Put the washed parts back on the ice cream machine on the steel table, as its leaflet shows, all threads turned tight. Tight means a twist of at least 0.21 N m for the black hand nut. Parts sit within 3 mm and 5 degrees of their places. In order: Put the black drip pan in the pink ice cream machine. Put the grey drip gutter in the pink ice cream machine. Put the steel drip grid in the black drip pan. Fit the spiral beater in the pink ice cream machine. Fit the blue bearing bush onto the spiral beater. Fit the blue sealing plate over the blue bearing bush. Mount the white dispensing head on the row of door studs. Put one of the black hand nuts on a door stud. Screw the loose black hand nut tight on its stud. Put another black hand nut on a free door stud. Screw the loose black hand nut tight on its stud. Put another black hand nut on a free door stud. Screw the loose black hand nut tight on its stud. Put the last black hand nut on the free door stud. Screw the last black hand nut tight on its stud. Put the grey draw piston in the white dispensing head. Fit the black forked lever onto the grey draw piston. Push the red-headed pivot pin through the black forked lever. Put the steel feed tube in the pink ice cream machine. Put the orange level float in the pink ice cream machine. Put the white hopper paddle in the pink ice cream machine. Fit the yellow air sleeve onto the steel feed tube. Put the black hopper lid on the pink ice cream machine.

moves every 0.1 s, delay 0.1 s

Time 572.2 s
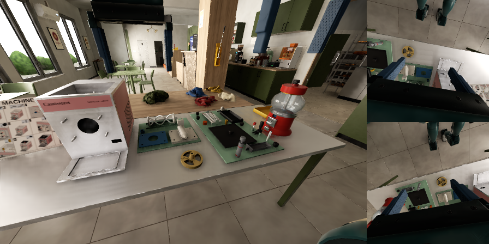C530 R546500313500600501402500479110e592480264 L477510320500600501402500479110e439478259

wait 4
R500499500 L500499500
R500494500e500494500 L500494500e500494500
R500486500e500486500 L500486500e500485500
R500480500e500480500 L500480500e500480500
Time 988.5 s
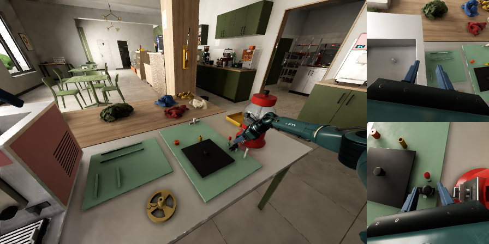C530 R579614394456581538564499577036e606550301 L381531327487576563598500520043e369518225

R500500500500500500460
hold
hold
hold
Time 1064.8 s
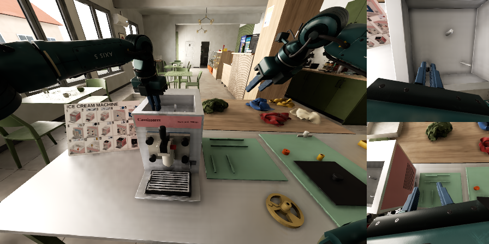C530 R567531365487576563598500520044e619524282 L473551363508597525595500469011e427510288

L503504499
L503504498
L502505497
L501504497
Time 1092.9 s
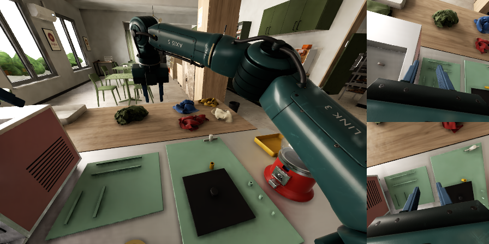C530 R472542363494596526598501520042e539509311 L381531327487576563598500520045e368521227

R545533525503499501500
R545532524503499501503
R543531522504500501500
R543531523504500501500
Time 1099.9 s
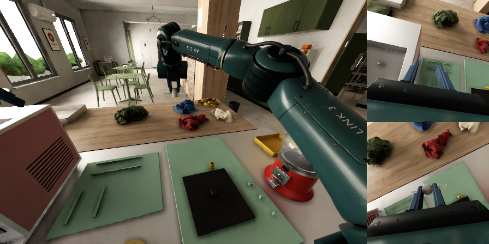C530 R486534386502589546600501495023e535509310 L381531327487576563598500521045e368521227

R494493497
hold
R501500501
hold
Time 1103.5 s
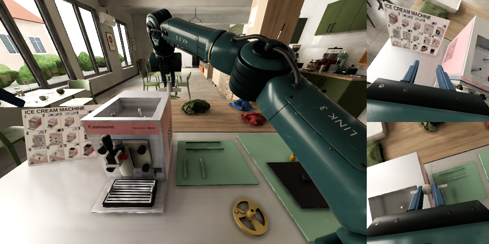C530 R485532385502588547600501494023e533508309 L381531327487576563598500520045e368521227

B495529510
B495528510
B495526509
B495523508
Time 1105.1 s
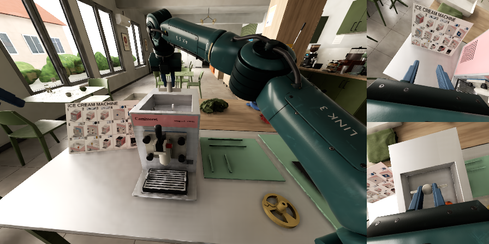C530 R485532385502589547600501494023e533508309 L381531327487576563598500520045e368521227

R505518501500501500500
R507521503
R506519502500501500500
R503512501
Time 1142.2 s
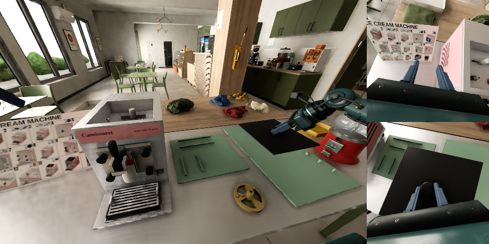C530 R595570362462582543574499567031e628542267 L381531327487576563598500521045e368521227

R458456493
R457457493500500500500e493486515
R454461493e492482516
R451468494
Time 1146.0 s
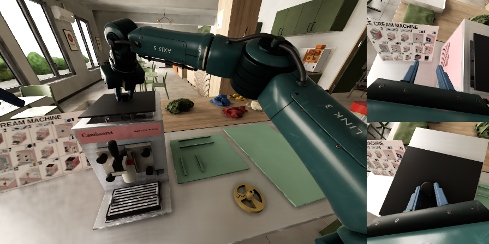C530 R445538359463581545575498566031e534508308 L381531327487576563598500520045e368521227

R500503500502500499500
R501503500
R501504500501500499500
R501503500
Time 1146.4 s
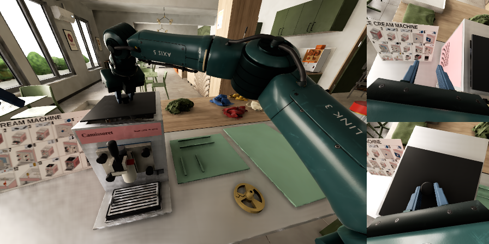C530 R445540360464581546575495566031e534508308 L381531327487576563598500520045e368521227

R500503500
R500503500
R499502499
R497500499500500501500
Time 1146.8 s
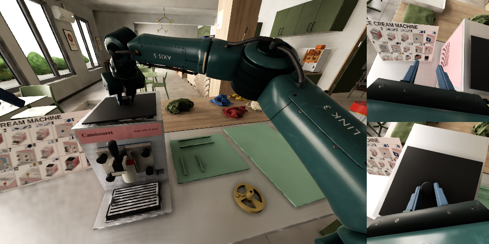C530 R445541360464581546575495566031e534508309 L381531327487576563598500520045e368521227

R497500499500500502500
R499501499500500504500
R500501497
R501500495
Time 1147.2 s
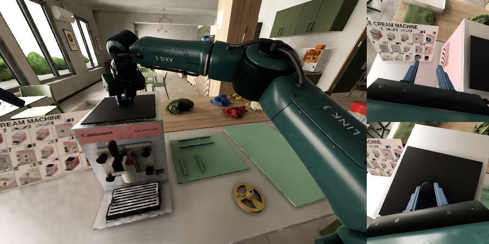C530 R444542359461580546575498566031e535509309 L381531327487576563598500520045e368521227

R501500496498500500500
R500502499496500500500
R500503501
R500502502499500500500
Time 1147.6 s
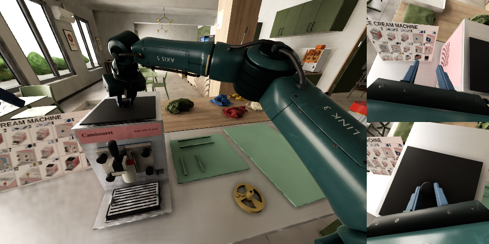C530 R445543358461581543575501566031e536509310 L381531327487576563598500520045e368521227

R500502501
R500503500
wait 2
R500499500500500500500
hold
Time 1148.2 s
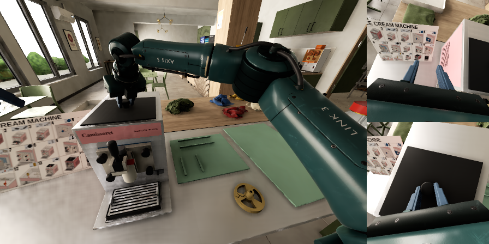C530 R445544359461581543575500566031e535510310 L381531327487576563598500520045e368521227

hold
hold
R500500500500500500519
hold
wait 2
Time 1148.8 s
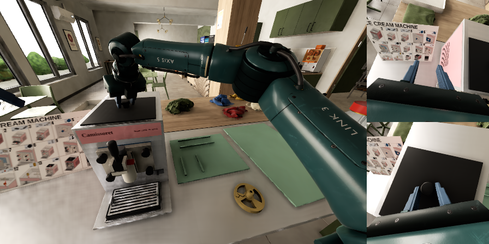C530 R444543359461581543575501566047e535510310 L381531327487576563598500520045e368521227

hold
hold
hold
R500490500
R500479500499500500500
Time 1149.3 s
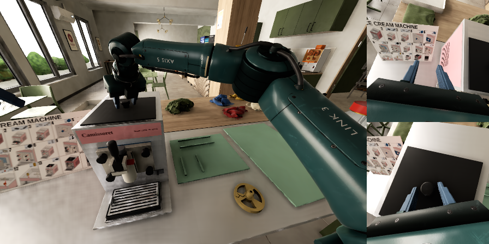C530 R445542359461582543575501566050e535509310 L381531327487576563598500520045e368521227

R501474500
R507477500500501500500
R527484502501504500500
R548492504501506500500
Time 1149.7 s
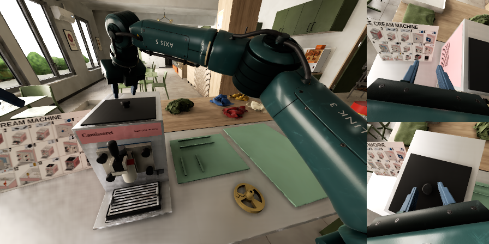C530 R450533359462582544577501564050e538505308 L381531327487576563598500520045e369521227

R560497505501507500500
R563500504501508501497
R562500504501508501500
R563500504500507500500
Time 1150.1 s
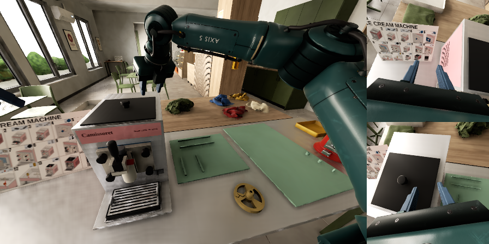C530 R480532361467580550584501554047e563504308 L381531327487576563598500520045e368521227

R562500504500507500500e550501489
R563501505501508500500
R563500504501508500500
R563500504500508500500
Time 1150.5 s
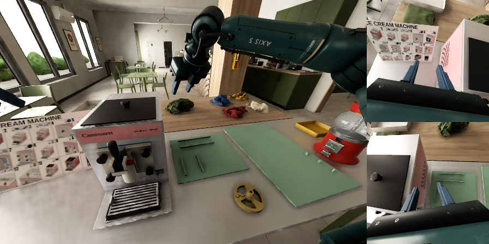C530 R504532362472579555589500545047e586506303 L381531327487576563598500520045e368521227

R562500504500508500500
R562500504501507500500
R561500504501507500500e536514477
R562499504501508500497e532513476
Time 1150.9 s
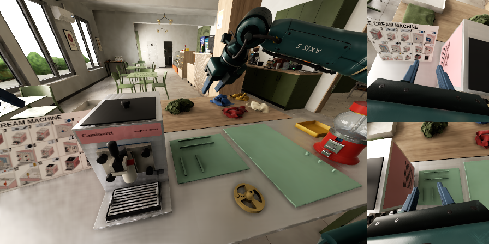C530 R535532364478578559594501533047e604512294 L381531327487576563598500520045e368521227

R561499504501508500500
R562500504501508500500
R562500504501508500500
R559499504501507500500
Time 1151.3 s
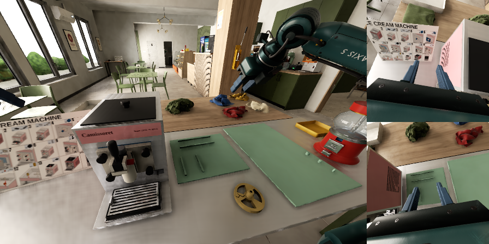C530 R559532366484577562597501523044e616521284 L381531327487576563598500520045e368521227

R535499502500504500500
R511500501
hold
hold
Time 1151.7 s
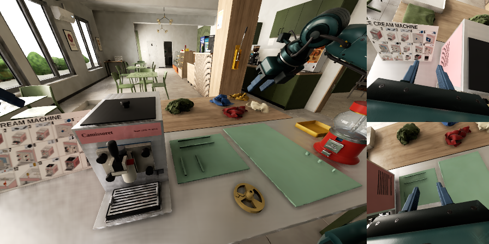C530 R568532366486577563598501520044e619524281 L381531327487576563598500520045e368521227

hold
hold
hold
hold
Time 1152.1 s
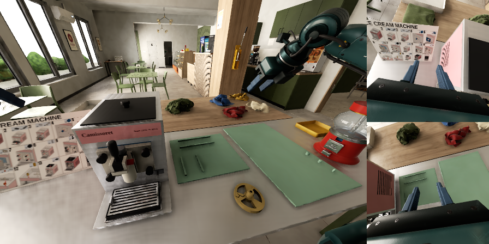C530 R568532366487577563598501520044e619524281 L381531327487576563598500520045e368521227

hold
hold
hold
hold
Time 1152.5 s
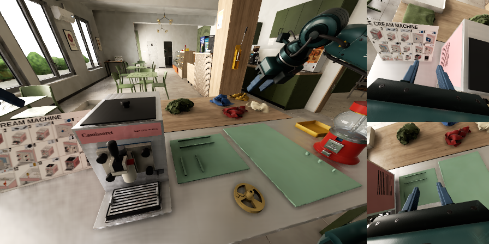C530 R568532366487577563598501520044e618524281 L381531327487576563598500520045e368521227

hold
hold
hold
hold
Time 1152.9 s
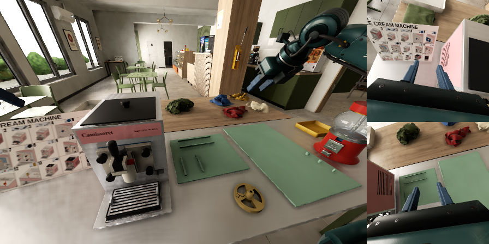C530 R568532366487577563598501520044e618524281 L381531327487576563598500520045e368521227

done
